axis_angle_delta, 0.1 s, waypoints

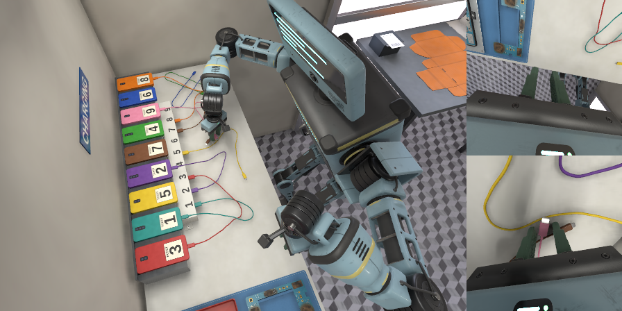R 435 -219 868, 3 1 -100, 83 56 3, 30. L 369 342 1092, 1 2 -100, -2 -100 -2, 23. Base. Camera 566 494 1857, -15 -51 -85, -96 29 0

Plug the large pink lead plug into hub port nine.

right position: -0.2 0.0 -0.8; rotation: -0.13 0.99 -0.05 1.3
left position: 0.1 0.0 -0.1; rotation: 0.40 -0.91 -0.12 0.6
base: 0.0 0.0 0.0
